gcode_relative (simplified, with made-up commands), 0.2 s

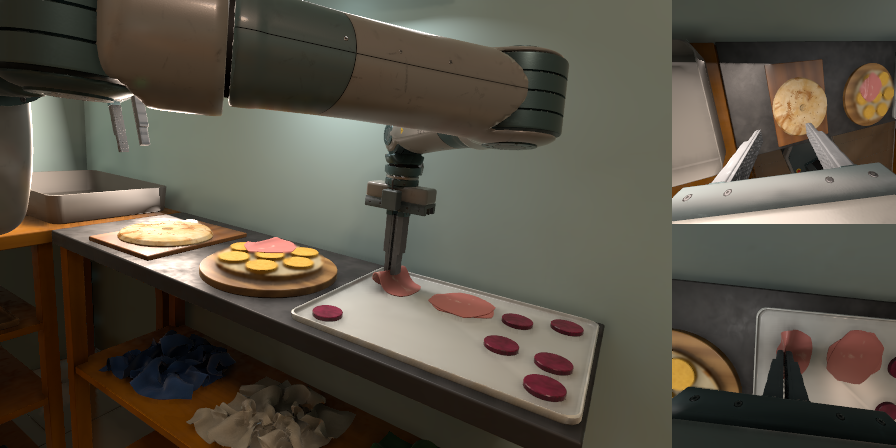R 631 -406 42, 0 0 -100, -29 -96 0, 4. L 684 291 225, -6 -26 -96, -21 -94 27, 80. Base. Camera -198 -564 307, 92 32 -22, 34 -94 8

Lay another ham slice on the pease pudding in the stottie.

T1 G91 G1 X-2.7 Y11.8 Z33.2 A0.0 B0.0 C0.0 S5.2
